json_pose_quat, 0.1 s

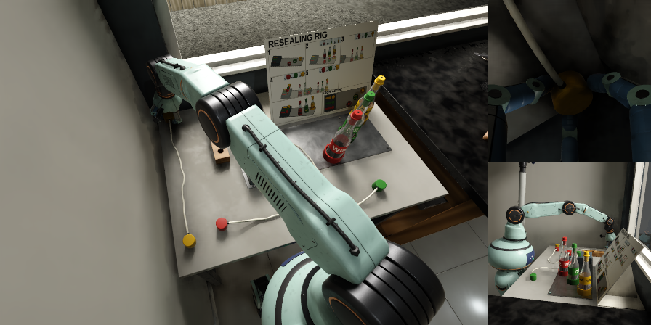R 709 291 23, 24 16 -96, 83 47 29, 40, tips 0 -27 146, 26 15 147, -24 14 147. Base. Head -17 59. Camera 34 191 698, 49 -15 -86, -29 -96 0
{"arm": {"position": [0.709, 0.291, 0.023], "rotation": [0.066, 0.495, 0.856, 0.133], "gripper": 0.040, "thumb": [0.000, -0.027, 0.146], "index": [0.026, 0.015, 0.147], "middle": [-0.024, 0.014, 0.147]}, "base": [0.000, 0.000, 0.000], "head": [-0.289, 1.029]}

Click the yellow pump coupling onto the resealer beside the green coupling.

{"arm": {"position": [0.709, 0.291, 0.024], "gripper": 0.025, "thumb": [0.000, -0.024, 0.145], "index": [0.019, 0.012, 0.145], "middle": [-0.018, 0.010, 0.145]}}
